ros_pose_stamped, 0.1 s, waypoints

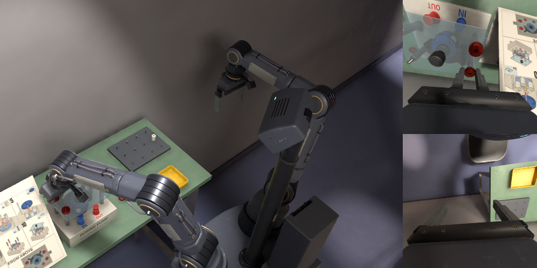R 396 -243 256, 0 0 -100, 0 100 0, 110. L 469 440 146, 31 4 -95, -13 99 0, 25. Base. Camera -464 889 1479, 46 -54 -71, -67 -73 12
right_pose: {position: {x: 0.3961, y: -0.2429, z: 0.2563}, orientation: {x: -0.001, y: -1.000, z: 0.000, w: 0.001}}
right_gripper: {position: 0.1100}
left_pose: {position: {x: 0.4691, y: 0.4404, z: 0.1459}, orientation: {x: -0.066, y: 0.985, z: 0.010, w: 0.158}}
left_gripper: {position: 0.0246}
base: {forward: 0.0000, left: 0.0000, turn_left: 0.000}

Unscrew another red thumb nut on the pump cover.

right_pose: {position: {x: 0.3961, y: -0.2423, z: 0.2565}, orientation: {x: -0.001, y: -1.000, z: 0.000, w: 0.001}}
left_pose: {position: {x: 0.4695, y: 0.4395, z: 0.1462}, orientation: {x: -0.294, y: 0.943, z: 0.044, w: 0.146}}
left_gripper: {position: 0.0004}
base: {forward: -0.0001, left: 0.0004, turn_left: 0.000}
